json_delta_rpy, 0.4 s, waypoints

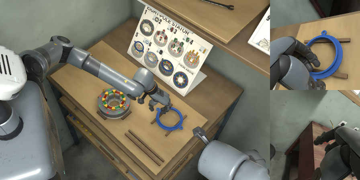R 555 -243 494, 0 0 -100, 100 0 0, 71, tips 17 -13 122, 29 105 124, 6 44 75, -13 40 67. L 545 225 69, -16 4 -99, -91 38 16, 31, tips 17 -24 123, 26 -70 124, 6 -72 124, -13 -40 67. Base. Camera 241 -392 1200, 17 55 -82, 95 -31 -1

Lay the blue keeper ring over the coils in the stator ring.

{"right": {"position": {"x": -0.1, "y": 0.1, "z": 0.0}, "thumb": {"thumb_x": 0.0, "thumb_y": 0.3, "thumb_z": 0.1}, "index": {"index_x": 0.1, "index_y": 0.0, "index_z": 0.0}, "middle": {"middle_x": 0.0, "middle_y": 0.0, "middle_z": -0.1}, "ring": {"ring_x": -0.1, "ring_y": -0.1, "ring_z": 0.3}}, "left": {"position": {"x": 1.4, "y": -1.2, "z": -4.7}, "rotation": {"roll": 0.2, "pitch": -0.6, "yaw": 1.4}, "grip": 0.33, "thumb": {"thumb_x": 0.0, "thumb_y": 0.5, "thumb_z": 0.2}, "index": {"index_x": 0.0, "index_y": -0.4, "index_z": 0.1}, "middle": {"middle_x": 0.0, "middle_y": -0.2, "middle_z": -0.3}, "ring": {"ring_x": 0.0, "ring_y": 0.1, "ring_z": 0.2}}, "base": {"forward": 0.0, "left": 0.1, "turn_left": 0.0}}
